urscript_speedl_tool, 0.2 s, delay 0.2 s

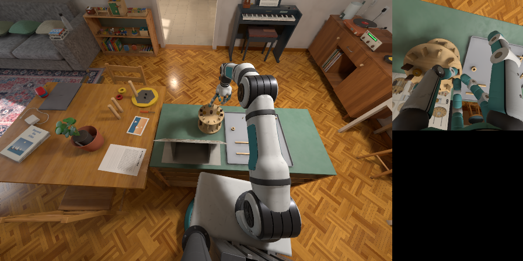R 186 762 700, 3 100 0, 69 -2 -72, 12, tips 0 -14 147, 90 -29 145, 8 11 147, -9 11 146, -89 -29 146. Base. Camera 994, 1 86 51, 100 -1 0

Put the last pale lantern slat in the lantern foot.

speedl(in_tool([0.000, 0.003, -0.002, 0.00, 0.00, 0.00]), a=5)
rq_move(236)
set_thumb([0.000, 0.000, 0.000])
set_index([0.000, 0.000, 0.000])
set_middle([0.000, 0.000, 0.000])
set_ring([0.000, 0.000, 0.000])
set_little([0.000, 0.000, 0.000])
set_base([0.040, -0.261, 0.01])
